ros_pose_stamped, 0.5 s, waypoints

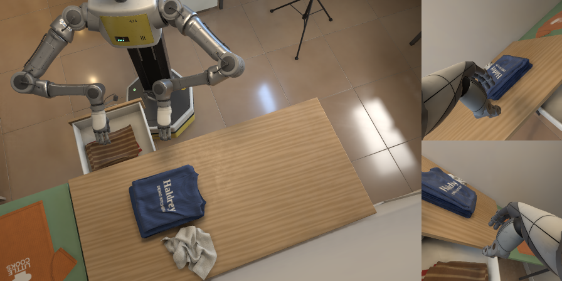R 589 -143 1002, 26 0 -97, 97 0 26, 53, tips 13 16 135, 25 86 136, 6 86 135, -11 86 132. L 587 138 1001, 26 0 -97, -97 0 -26, 53, tips 13 -16 134, 25 -86 135, 6 -85 136, -11 -86 131. Base. Camera 1153 333 2459, -33 2 -94, 6 100 0
right_pose: {position: {x: 0.5892, y: -0.1432, z: 1.0016}, orientation: {x: 0.702, y: 0.701, z: 0.093, w: 0.092}}
right_gripper: {position: 0.0534}
right_thumb: {thumb_x: 0.0129, thumb_y: 0.0163, thumb_z: 0.1347}
right_index: {index_x: 0.0248, index_y: 0.0857, index_z: 0.1358}
right_middle: {middle_x: 0.0065, middle_y: 0.0860, middle_z: 0.1355}
right_ring: {ring_x: -0.0115, ring_y: 0.0860, ring_z: 0.1315}
left_pose: {position: {x: 0.5870, y: 0.1375, z: 1.0015}, orientation: {x: -0.701, y: 0.701, z: -0.093, w: 0.092}}
left_gripper: {position: 0.0532}
left_thumb: {thumb_x: 0.0129, thumb_y: -0.0161, thumb_z: 0.1344}
left_index: {index_x: 0.0249, index_y: -0.0855, index_z: 0.1354}
left_middle: {middle_x: 0.0064, middle_y: -0.0855, middle_z: 0.1355}
left_ring: {ring_x: -0.0111, ring_y: -0.0858, ring_z: 0.1315}
base: {forward: 0.0000, left: 0.0000, turn_left: 0.000}

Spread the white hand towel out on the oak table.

right_pose: {position: {x: 0.5895, y: -0.1423, z: 1.0015}, orientation: {x: 0.701, y: 0.701, z: 0.092, w: 0.093}}
right_gripper: {position: 0.0536}
right_thumb: {thumb_x: 0.0126, thumb_y: 0.0161, thumb_z: 0.1347}
right_index: {index_x: 0.0248, index_y: 0.0859, index_z: 0.1358}
right_middle: {middle_x: 0.0064, middle_y: 0.0861, middle_z: 0.1355}
right_ring: {ring_x: -0.0115, ring_y: 0.0858, ring_z: 0.1315}
left_pose: {position: {x: 0.5874, y: 0.1384, z: 1.0011}, orientation: {x: -0.701, y: 0.701, z: -0.094, w: 0.092}}
left_gripper: {position: 0.0533}
left_thumb: {thumb_x: 0.0130, thumb_y: -0.0159, thumb_z: 0.1344}
left_index: {index_x: 0.0249, index_y: -0.0857, index_z: 0.1355}
left_ring: {ring_x: -0.0111, ring_y: -0.0860, ring_z: 0.1315}
base: {forward: 0.1189, left: 0.0978, turn_left: -0.012}
